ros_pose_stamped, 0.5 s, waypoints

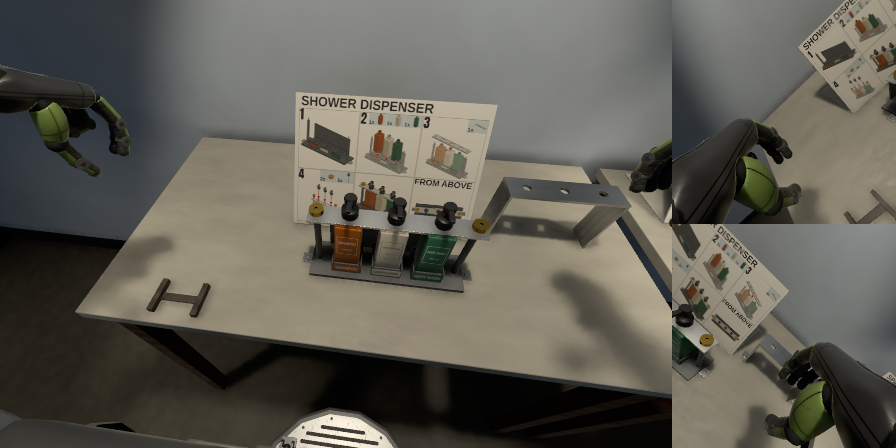R 403 -365 306, 0 1 -100, 99 16 0, 47, tips 15 16 124, 21 78 125, 4 78 125, -12 78 121, -27 80 109. L 397 378 310, 0 -1 -100, -99 17 0, 33, tips 15 -23 125, 23 -71 125, 7 -71 125, -10 -40 66, -21 -39 59. Base. Head 7 50. Camera 97 9 569, 64 8 -77, 12 -99 0
right_pose: {position: {x: 0.4027, y: -0.3649, z: 0.3062}, orientation: {x: -0.649, y: -0.761, z: -0.002, w: 0.003}}
right_gripper: {position: 0.0474}
right_thumb: {thumb_x: 0.0149, thumb_y: 0.0157, thumb_z: 0.1243}
right_index: {index_x: 0.0207, index_y: 0.0780, index_z: 0.1254}
right_middle: {middle_x: 0.0036, middle_y: 0.0782, middle_z: 0.1250}
right_ring: {ring_x: -0.0125, ring_y: 0.0781, ring_z: 0.1214}
right_little: {little_x: -0.0275, little_y: 0.0804, little_z: 0.1092}
left_pose: {position: {x: 0.3974, y: 0.3783, z: 0.3097}, orientation: {x: 0.643, y: -0.766, z: 0.003, w: 0.001}}
left_gripper: {position: 0.0327}
left_thumb: {thumb_x: 0.0153, thumb_y: -0.0232, thumb_z: 0.1246}
left_index: {index_x: 0.0233, index_y: -0.0705, index_z: 0.1249}
left_middle: {middle_x: 0.0066, middle_y: -0.0714, middle_z: 0.1250}
left_ring: {ring_x: -0.0099, ring_y: -0.0400, ring_z: 0.0660}
left_little: {little_x: -0.0209, little_y: -0.0394, little_z: 0.0595}
base: {forward: 0.0000, left: 0.0000, turn_left: 0.000}
head: {pan: 0.122, tilt: 0.873}

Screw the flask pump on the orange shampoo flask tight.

right_pose: {position: {x: 0.3989, y: -0.3835, z: 0.3082}, orientation: {x: -0.651, y: -0.759, z: 0.001, w: 0.001}}
right_gripper: {position: 0.0483}
right_thumb: {thumb_x: 0.0144, thumb_y: 0.0157, thumb_z: 0.1243}
right_middle: {middle_x: 0.0037, middle_y: 0.0782, middle_z: 0.1249}
right_ring: {ring_x: -0.0125, ring_y: 0.0782, ring_z: 0.1214}
right_little: {little_x: -0.0271, little_y: 0.0804, little_z: 0.1092}
left_pose: {position: {x: 0.3981, y: 0.3792, z: 0.3090}, orientation: {x: 0.637, y: -0.771, z: 0.003, w: 0.000}}
left_gripper: {position: 0.0325}
left_thumb: {thumb_x: 0.0156, thumb_y: -0.0228, thumb_z: 0.1237}
left_middle: {middle_x: 0.0056, middle_y: -0.0709, middle_z: 0.1250}
left_ring: {ring_x: -0.0100, ring_y: -0.0399, ring_z: 0.0659}
left_little: {little_x: -0.0213, little_y: -0.0394, little_z: 0.0589}
base: {forward: -0.0001, left: -0.0002, turn_left: 0.000}
